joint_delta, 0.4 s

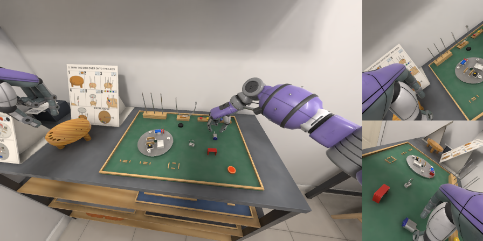R joints 102 40 -68 70 105 -74 -59, 588 -159 45, 0 0 -100, 12 99 0, 17, tips 15 24 124, 15 69 125, 7 44 74, -10 40 66. L joints 130 89 -69 124 91 -83 28, 421 332 250, 1 0 -100, -99 15 0, 16, tips 15 -25 124, 15 -69 126, 7 -44 74, -10 -40 66. Torso joints 386. Base. Head 0 39. Camera 186 0 426, 78 0 -63, 0 -100 0

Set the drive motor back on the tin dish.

R492504500509497507501501t500500500i500500500m500500500r500500500 Lt500500500i500500500m500500500r500500500 B500500500 E500500
